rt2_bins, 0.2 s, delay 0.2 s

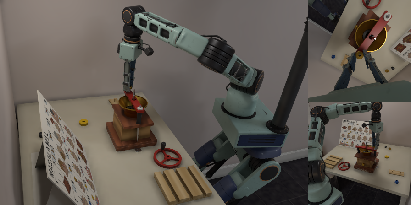R 506 -62 211, 0 0 -100, 45 89 0, 28. Camera 648 1058 783, -19 -85 -50, -98 16 11

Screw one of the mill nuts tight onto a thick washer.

0 128 128 128 128 128 217 184
